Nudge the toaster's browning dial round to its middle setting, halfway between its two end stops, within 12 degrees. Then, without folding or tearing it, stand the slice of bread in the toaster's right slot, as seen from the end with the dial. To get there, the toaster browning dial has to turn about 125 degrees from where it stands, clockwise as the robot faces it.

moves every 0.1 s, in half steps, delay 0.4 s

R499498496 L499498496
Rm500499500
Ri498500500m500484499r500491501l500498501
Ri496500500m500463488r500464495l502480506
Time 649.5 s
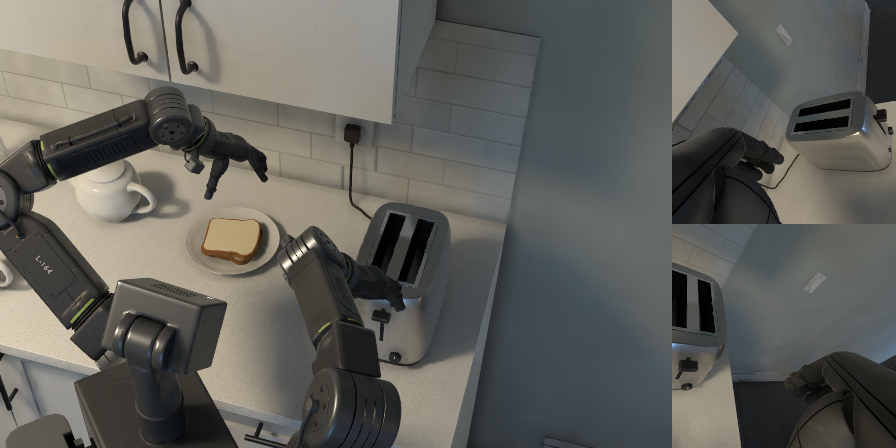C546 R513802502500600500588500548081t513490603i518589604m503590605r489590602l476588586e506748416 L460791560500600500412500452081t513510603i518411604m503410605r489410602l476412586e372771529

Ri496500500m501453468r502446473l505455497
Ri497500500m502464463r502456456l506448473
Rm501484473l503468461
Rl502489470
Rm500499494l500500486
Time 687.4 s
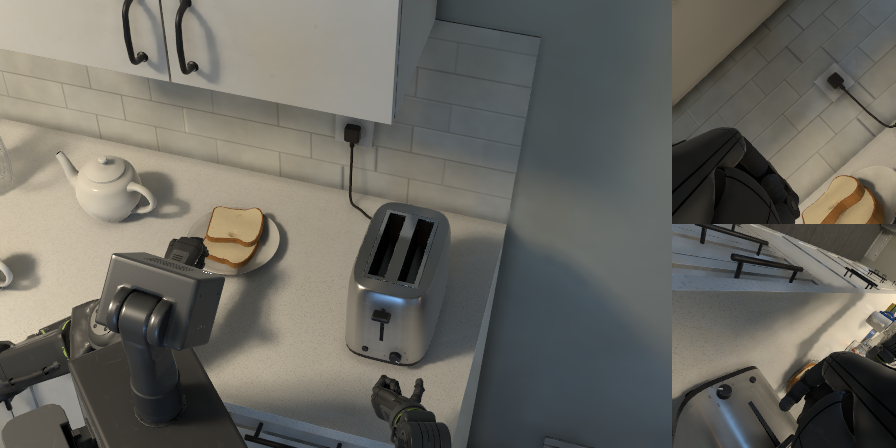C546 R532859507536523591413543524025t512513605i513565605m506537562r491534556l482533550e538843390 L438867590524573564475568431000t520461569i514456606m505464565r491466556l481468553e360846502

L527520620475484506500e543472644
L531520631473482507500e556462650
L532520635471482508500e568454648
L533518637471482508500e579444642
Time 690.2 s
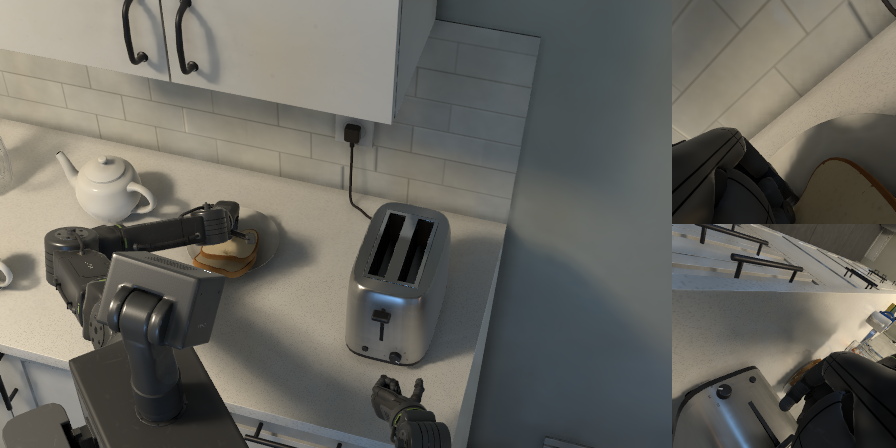C546 R532859507536523591413543524025t512513605i513565605m506537562r491534556l482533550e538843389 L448890629503597523489524403000t518463567i514459605m505463563r491466556l481467550e385830554

L495498460i500501500
L496498468
hold
Li500501500
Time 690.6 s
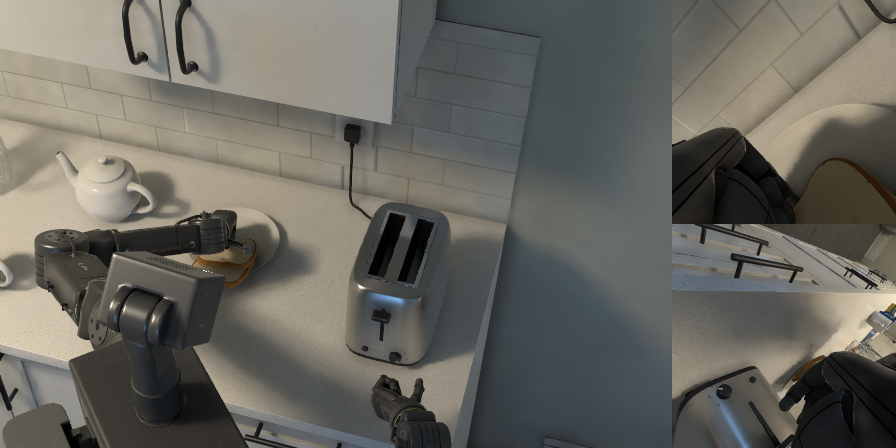C546 R532859507536523591413543524025t512513605i513565605m506537562r491534556l482533550e538843389 L447890622503597522489523403000t518463567i514459605m505463563r491466556l481467550e381830551

hold
hold
hold
hold
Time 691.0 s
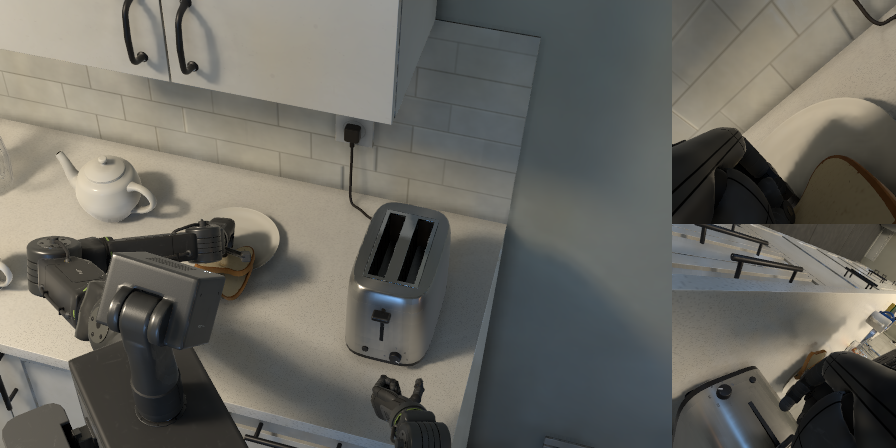C546 R532859507536523591413543524025t512513605i513565605m506537562r491534556l482533550e538843390 L446890617503597522489522403000t518463567i514460604m505463563r491466556l481467550e379831549

L501490502
L503480508503500501500
L501462508504500501500
L501444502506500500500
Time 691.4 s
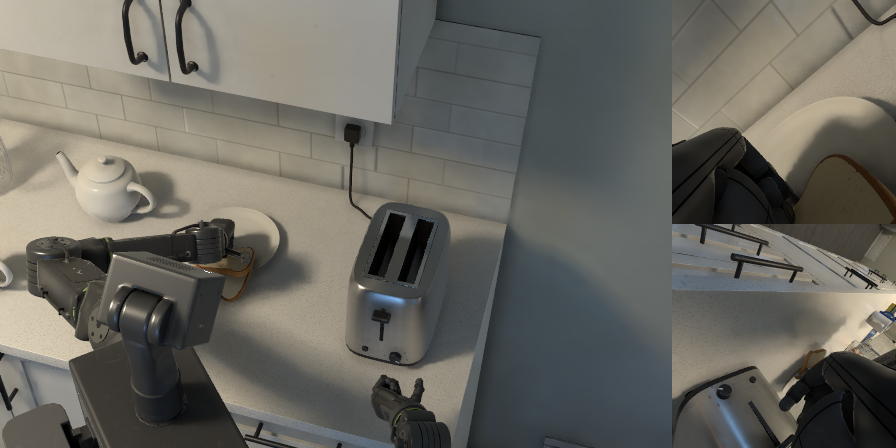C546 R532859507536523591413543524025t512513605i513565605m506537562r491534556l482533550e538843390 L446890617503597522489522403000t518463567i514460605m505463563r491466556l481467550e379831549

L499428490512500498500i500499500e482488491
L496420474516500499500
L490430438523500499500
L482448403527500498500i500501500
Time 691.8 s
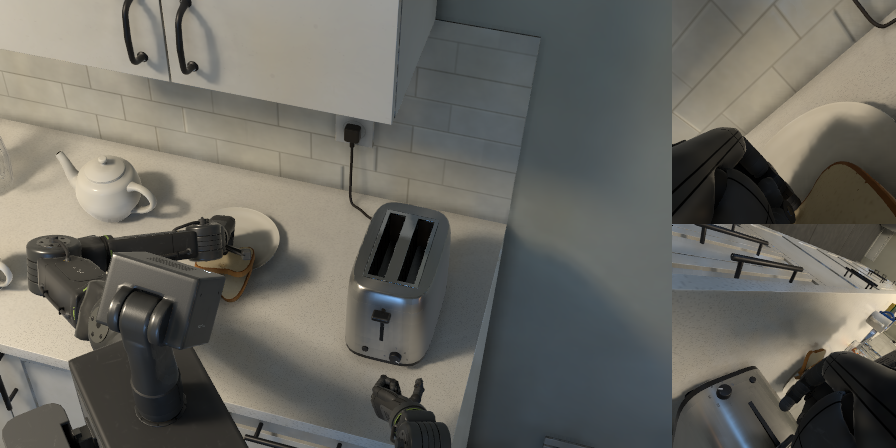C546 R532859507536523591413543524025t512513605i513565605m506537562r491534556l482533550e538843390 L447888618502597523489523403000t518463567i515460604m505463563r491466556l481467550e379830549

L477472375528500497500i500502500
L475492361530500496500i500501500e455584376
L477516360528498497500i500499500e470610346
L479534368524498496500e484608337
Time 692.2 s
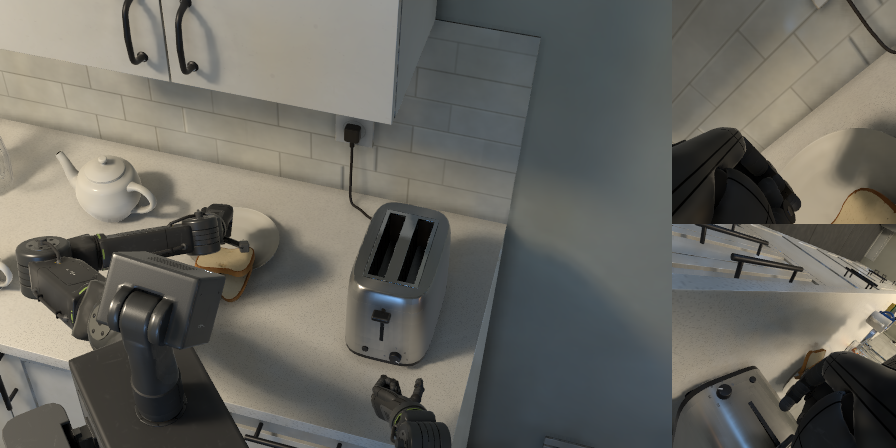C546 R532859507536523591413543524025t512513605i513565605m506537562r491534556l482533550e538843389 L446877615503595530489530405000t518463567i515460604m505463563r491466556l481467550e375830546

L487536392518498496500e493578363
L493530420514500497500
L496520451i500499501
hold
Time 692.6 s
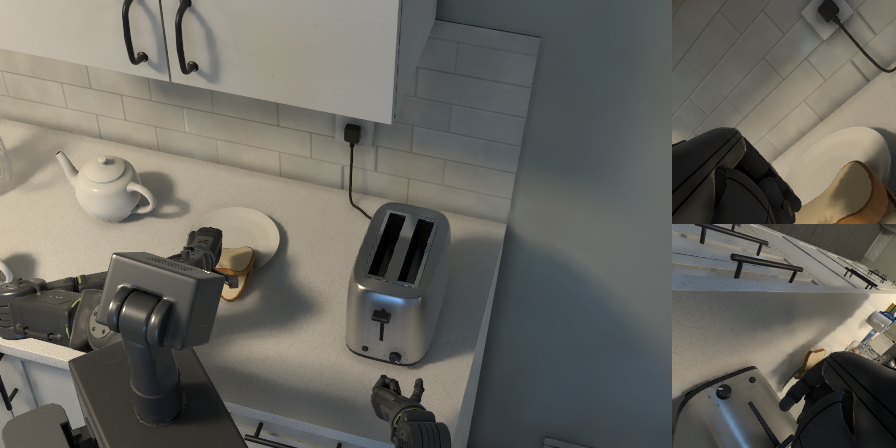C546 R532859507536523591413543524025t512513605i513565605m506537562r491534556l482533550e538843390 L443875595504589545489545411000t518463567i515460604m505463563r491466556l481467550e367841528

hold
hold
hold
hold
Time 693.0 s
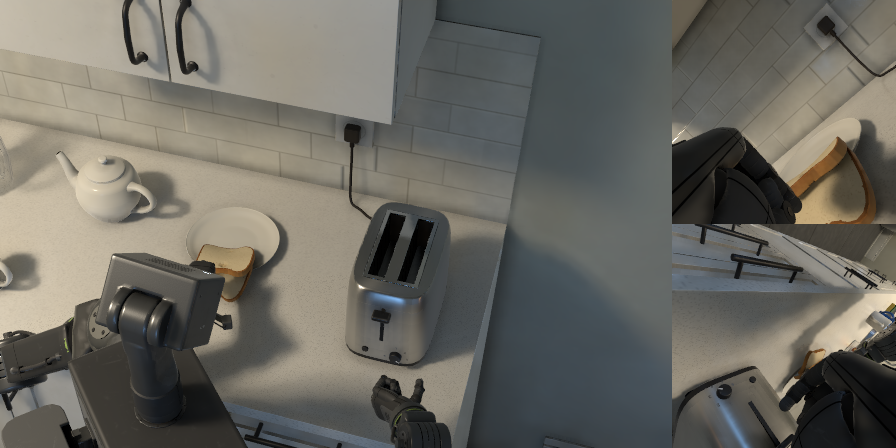C546 R532859507536523591413543524025t512513605i513565605m506537562r491534556l482533550e538843390 L441879582505585553490553416000t518463567i515461604m505463563r491466556l481467550e366851510

L498512501498500501500
L499528503496500499500
L498544507
L497552509494500500500e509510501
L497550511e510510505
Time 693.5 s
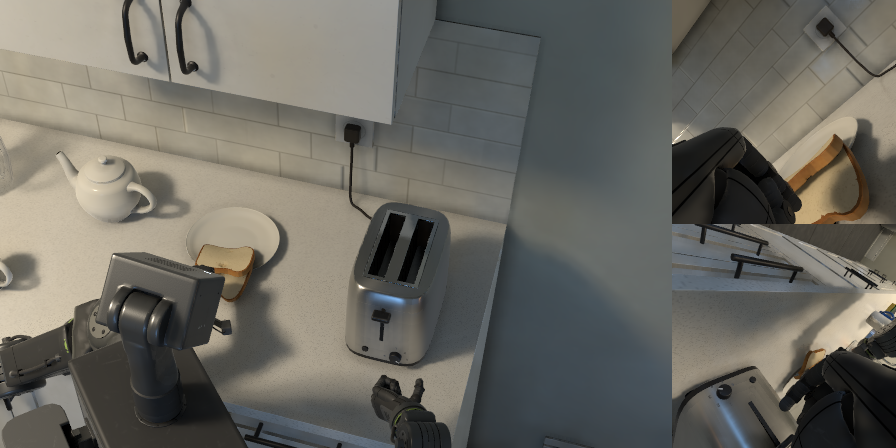C546 R532859507536523591413543524025t512513605i513565605m506537562r491534556l482533550e538843390 L441880581505585553490553416000t518463567i515460604m505463563r491466556l481467550e365852509

L501540515496500499500e510508511
L503522520
L503508522496500499500
L502496525
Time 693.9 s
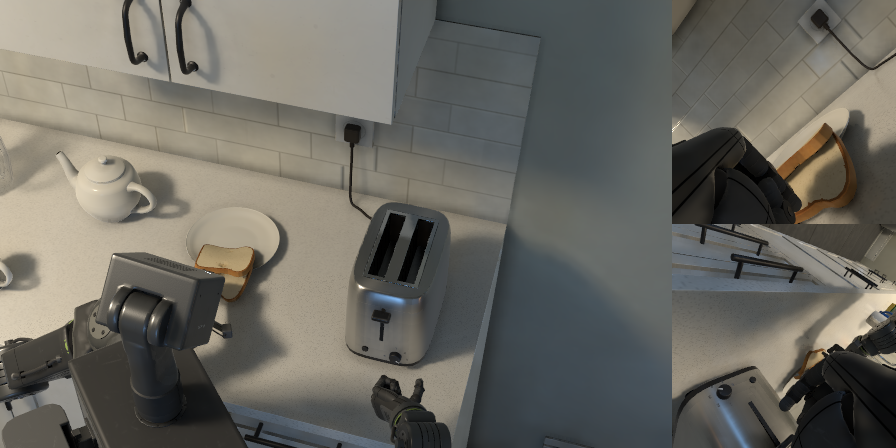C546 R532859507536523591413543524025t512513605i513565605m506537562r491534556l482533550e538843390 L441886582505586551491551415000t518463567i515460604m505463563r491466556l481467550e367853508

L504488526496500501500
L504486526496500501500
L504486526496500501500
L504486524496500499500
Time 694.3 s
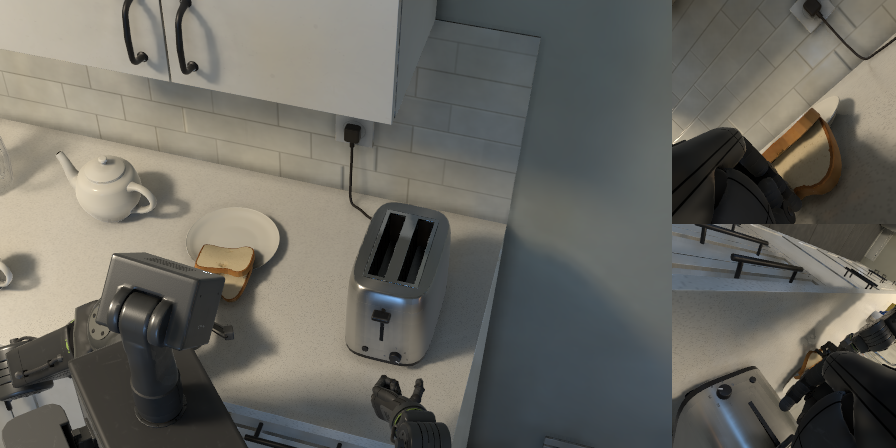C546 R532859507536523591413543524025t512513605i513565605m506537562r491534556l482533550e538843390 L441891585506587549491549414000t518463567i515460604m505463563r491466556l481467550e368854510

L503488520496500499500
L500488506i499499500
L499486490502500499500
L496478480508504499500
